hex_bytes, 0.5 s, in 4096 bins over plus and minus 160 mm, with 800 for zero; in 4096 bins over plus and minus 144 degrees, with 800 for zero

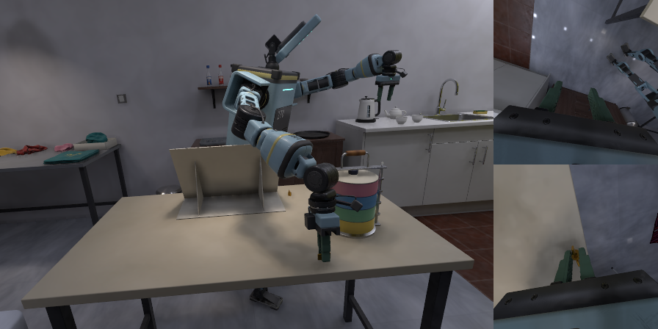R 184 435 586, 2 98 -19, 5 -19 -98, 14. L 744 97 1448, -2 99 14, -98 1 -19, 50. Base. Camera 1287, -1 29 96, 100 5 0

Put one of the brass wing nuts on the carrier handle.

AAD7E83D4800800800FEE8008008008008008008AC800800800
